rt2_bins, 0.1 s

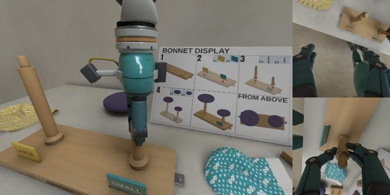R 383 16 110, -2 1 -100, 99 13 -2, 18, tips 0 -16 145, 12 19 146, -12 18 146. L 351 344 353, 0 0 -100, 1 -100 0, 126, tips 0 75 145, 12 -74 147, -12 -74 147. Base. Head 0 23. Camera 200 0 263, 92 0 -40, 0 -100 0

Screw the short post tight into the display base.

0 128 129 128 128 128 88 249 128 128 128 128 128 128 128 128 128 128 128 128 128 128 128 0 128 128 128 128 128 128 128 128 128 128 128 128 128 128
